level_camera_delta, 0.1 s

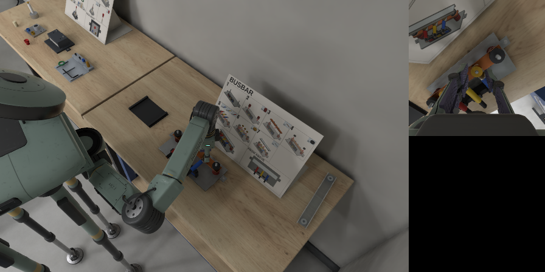R 7 1002 624, 0 100 0, 11 0 -99, 37. Base. Camera 1086, 0 82 58, 100 0 0

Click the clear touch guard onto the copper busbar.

R500479501 B500500500
